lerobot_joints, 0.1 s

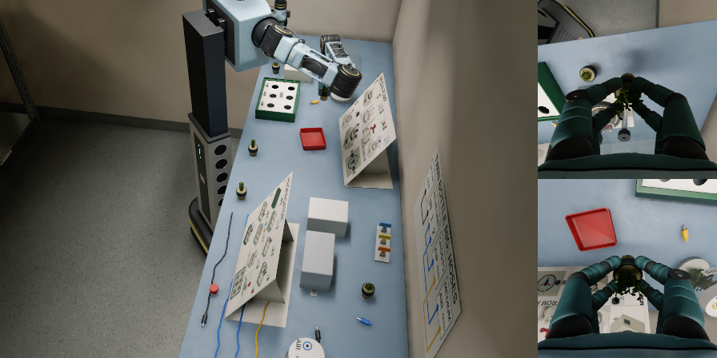R joints 63 61 -82 131 69 -87 13, 343 -192 199, 0 -1 -100, 55 84 -1, 17, tips 19 -16 131, 19 18 131, -19 19 131, -19 -18 131. L joints 84 69 -107 100 84 -69 -104, 450 357 166, 0 0 -100, 72 70 0, 11, tips 19 14 130, 19 -14 130, -19 -13 130, -19 14 129. Torso joints 882. Base. Camera -742 -1564 1425, 36 60 -71, 87 -50 2
{"right_j1.pos": 62.5, "right_j2.pos": 61.4, "right_j3.pos": -82.4, "right_j4.pos": 131.0, "right_j5.pos": 69.1, "right_j6.pos": -86.7, "right_j7.pos": 12.5, "right_grip.pos": 15, "right_thumb_x.pos": 19.1, "right_thumb_y.pos": -15.6, "right_thumb_z.pos": 130.8, "right_index_x.pos": 18.6, "right_index_y.pos": 17.6, "right_index_z.pos": 131.0, "right_middle_x.pos": -18.6, "right_middle_y.pos": 19.2, "right_middle_z.pos": 130.6, "right_ring_x.pos": -18.6, "right_ring_y.pos": -17.7, "right_ring_z.pos": 130.6, "left_j1.pos": 84.5, "left_j2.pos": 68.9, "left_j3.pos": -106.7, "left_j4.pos": 99.6, "left_j5.pos": 83.7, "left_j6.pos": -68.8, "left_j7.pos": -103.5, "left_grip.pos": 10, "left_thumb_x.pos": 19.3, "left_thumb_y.pos": 13.9, "left_thumb_z.pos": 129.6, "left_index_x.pos": 18.6, "left_index_y.pos": -13.7, "left_index_z.pos": 129.6, "left_middle_x.pos": -18.6, "left_middle_y.pos": -12.9, "left_middle_z.pos": 129.7, "left_ring_x.pos": -18.6, "left_ring_y.pos": 14.1, "left_ring_z.pos": 129.5, "t1.pos": 881.7, "forward.pos": 0.0, "left.pos": 0.0, "turn_left.pos": 0.0}

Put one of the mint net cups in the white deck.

{"right_j1.pos": 62.8, "right_j2.pos": 45.2, "right_j3.pos": -82.8, "right_j4.pos": 126.0, "right_j5.pos": 67.3, "right_j6.pos": -91.2, "right_j7.pos": 24.0, "right_grip.pos": 2, "right_thumb_x.pos": 18.6, "right_thumb_y.pos": -5.9, "right_thumb_z.pos": 127.3, "right_index_x.pos": 19.6, "right_index_y.pos": 1.6, "right_index_z.pos": 124.0, "right_middle_x.pos": -17.6, "right_middle_y.pos": 3.2, "right_middle_z.pos": 124.6, "right_ring_x.pos": -17.6, "right_ring_y.pos": -2.7, "right_ring_z.pos": 124.6, "left_j1.pos": 84.5, "left_j2.pos": 69.0, "left_j3.pos": -106.7, "left_j4.pos": 99.6, "left_j5.pos": 83.8, "left_j6.pos": -68.8, "left_j7.pos": -103.6, "left_grip.pos": 0, "left_thumb_x.pos": 18.4, "left_thumb_y.pos": 6.6, "left_thumb_z.pos": 126.8, "left_index_x.pos": 18.6, "left_index_y.pos": -1.8, "left_index_z.pos": 124.6, "left_middle_x.pos": -18.6, "left_middle_y.pos": -1.6, "left_middle_z.pos": 125.1, "left_ring_x.pos": -18.6, "left_ring_y.pos": 2.2, "left_ring_z.pos": 124.8, "t1.pos": 881.7, "forward.pos": 0.0, "left.pos": 0.0, "turn_left.pos": 0.0}
